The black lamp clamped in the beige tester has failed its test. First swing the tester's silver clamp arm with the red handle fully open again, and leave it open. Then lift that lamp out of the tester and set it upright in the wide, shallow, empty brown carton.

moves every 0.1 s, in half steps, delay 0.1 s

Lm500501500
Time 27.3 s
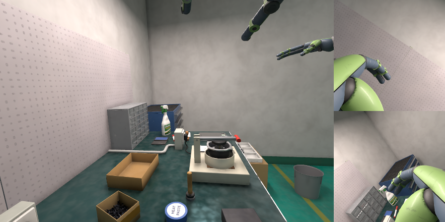C509 R645473435406534502499490599118t515472641i523610644m506610644e782440370 L524473320453529583587529540118t515527641i523390644m506390644e657431303

L495512510498500494500t500495502i500506500m500506500
L489530523498502486500t500489502i500512500m500512500
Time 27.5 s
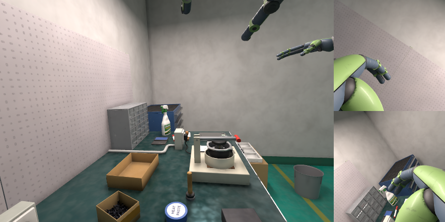C509 R645472435406534502499490599118t515472641i523610644m506610644e782440370 L524473320453529583587529539118t515527641i523391644m506391644e657431303

L475550544494506477500t500489502i500512500m500512500
L464564562490510470500t500491503i500512500m500512500
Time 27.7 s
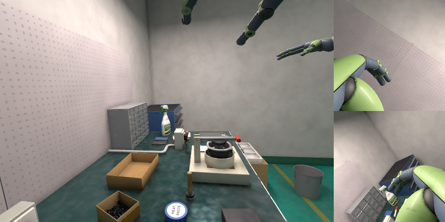C509 R645473435406534502499490599118t515472641i523610644m506610644e782440370 L522477323456533583589524538102t515518643i523400644m506400644e654430302

L452570579485516467500t500491501i500512500m500512500
L449570588481522468500t500491500i500512500m500512500
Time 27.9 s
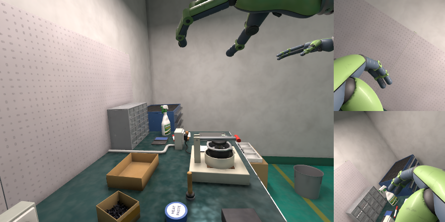C509 R645473435406534502499490599118t515472641i523610644m506610644e782440370 L519484330464541584593516533092t515514645i523407644m506407644e649430301

L448568597479526473500t500495498i500512500m500512500
L449564601478530478500t500497498i500512500m500512500
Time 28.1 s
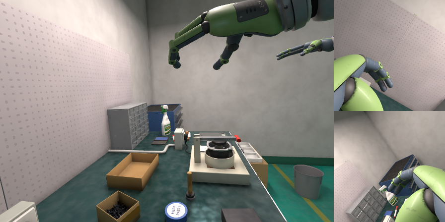C509 R645473435406534502499490599118t515472641i523610644m506610644e782440370 L515491339474549583597509524080t515510646i523415644m506415644e640430299

L451560607477532482500t500499498i500506500m500506500
L454558610479534486500t500492499i500505500m500505500
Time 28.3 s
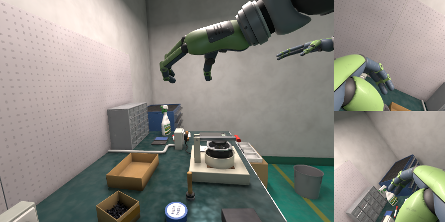C509 R645473435406534502499490599118t515472641i523610644m506610644e782440370 L511497348486556582599504514073t515509643i523421644m506421644e630430298

L461558612478536490500t500490502i500503500m500503500
L465558612477538495500t500490502m500503500
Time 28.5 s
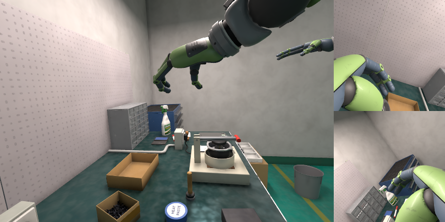C509 R644473435406534502499490599118t515472641i523610644m506610644e782440370 L507503358497562579600501503067t515505644i523423644m506423644e619432297

L472556614475538500500t500489502
L481554614476536504500i500507499m500504499
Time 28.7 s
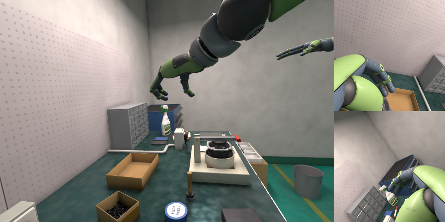C509 R644473435406534502499490599118t515472641i523610644m506610644e782440370 L505509368507568573600500491059t515498646i523424644m506424644e609435296

L491554614476536510500t500500499i500501500m500501500
L504552614475534514500t500500499
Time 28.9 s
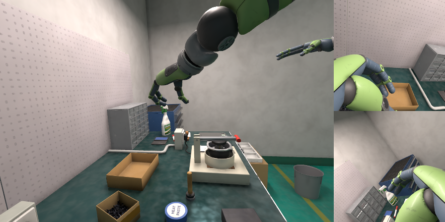C509 R644473435406534502499490599118t515472641i523610644m506610644e782440370 L504514378514573567598500479053t515495646i523428643m506426643e601438297

L519552609475532521500t500499500
L533550605477528526500m500499500
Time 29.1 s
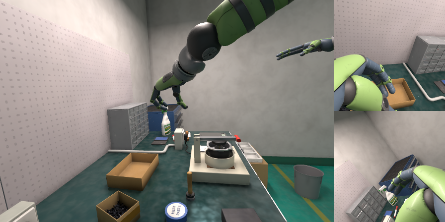C509 R644473435406534502499490599118t515472641i523610644m506610644e782440370 L505519388516579559595504469054t515495646i523425644m506425644e594440299

L542542589482522527500i500499500
L546532569485516526500
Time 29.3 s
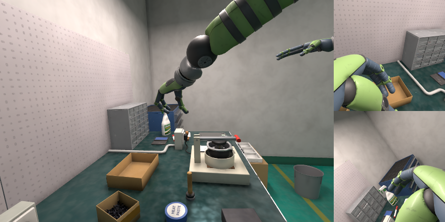C509 R644473435406534502499490599118t515472641i523610644m506610644e782440370 L509524396514584553592510461054t515494646i523425644m506425644e591442301

R504498499 L547526552489510523500
L544524543488506521500
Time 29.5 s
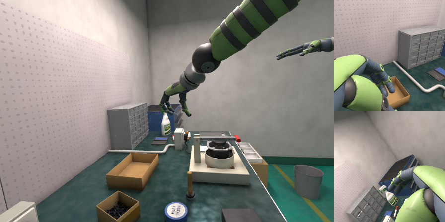C509 R644473435406534502499490599118t515472641i523610644m506610644e782440370 L512527401509587549589515457054t515494646i523425644m506425644e591442302

L538520534491504518500
L533514525494504515500
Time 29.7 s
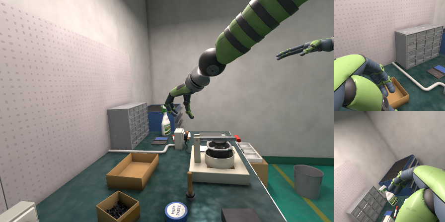C509 R644473435406534502499490599118t515472641i523610644m506610644e782440370 L516529404505589546588518456054t515494646i523425644m506425644e592441304

L529510518496502512500
L528508514497500509500
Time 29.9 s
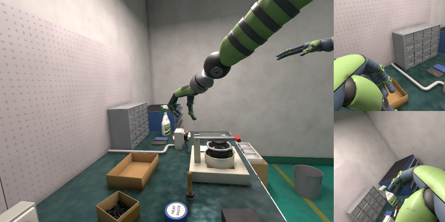C509 R644473435406534502499490599118t515472641i523610644m506610644e782440370 L518531406502589545587521455055t515494646i523425644m506425644e593441305

L528506514497500509500
L527508512497500509500
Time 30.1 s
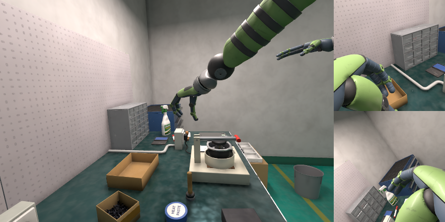C509 R644473435406534502499490599118t515472641i523610644m506610644e782440370 L520531407499590544586523454055t515494646i523425644m506425644e594440307

L527508512495500510500e518490522
L528508514495500510500
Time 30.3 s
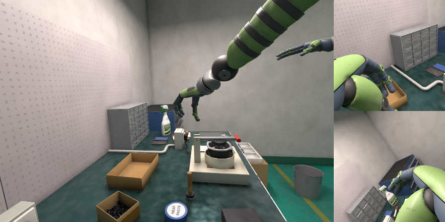C509 R644473435406534502499490599118t515472641i523610644m506610644e782440370 L522532408497590543585525454055t515494646i523425644m506425644e595439308

L542512520494498515500
L575522528492496526500
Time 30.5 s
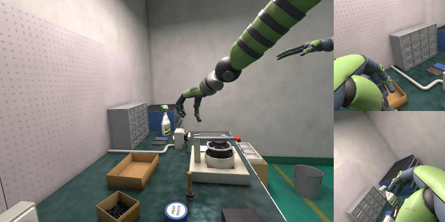C509 R644473435406534502499490599118t515472641i523610644m506610644e782440370 L525533410493591542584528454055t515494646i523425644m506425644e597438310

L606530533490492533500
L626534532489486537500
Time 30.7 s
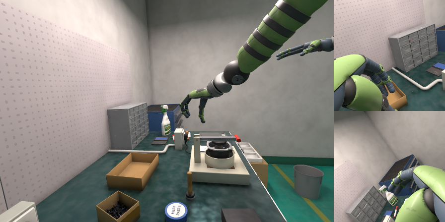C509 R644473435406534502499490599118t515472641i523610644m506610644e782440370 L533536413483590539582535455055t515494646i523425644m506425644e599437312

L635534525489482537500
L637530520490478535500
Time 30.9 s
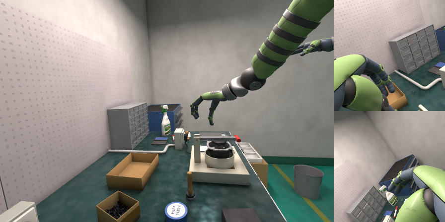C509 R645473435406534502499490599118t515472641i523610644m506610644e782440370 L544539415471589535580543458055t515494646i523425644m506425644e601437316

L636528516492476532500e515504596
L635526512495474531500e524510616
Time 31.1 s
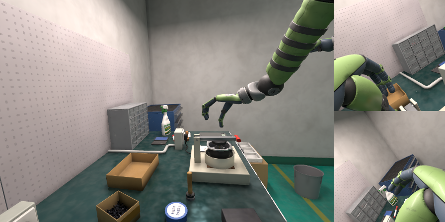C509 R645473435406534502499490599118t515472641i523610644m506610644e782440370 L556541417460586531578550463055t515494646i523425644m506425644e602437324

L633526509497472528500
L632522505498470526500
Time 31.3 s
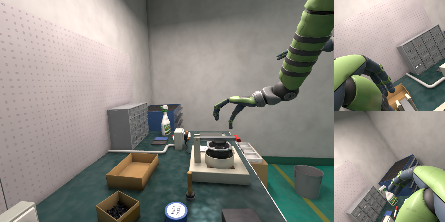C509 R645473435406534502499490600118t515472641i523610644m506610644e782440370 L567544417450582526576557469055t515494646i523425644m506425644e605438335

L621518504499470521500
L602514502501476516500
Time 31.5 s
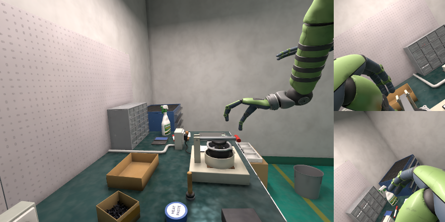C509 R645473435406534502499490600118t515472641i523610644m506610644e782440370 L578545417442579521575562475055t515494646i523425644m506425644e611440347

L578512502501480510500
L561510501501484508500
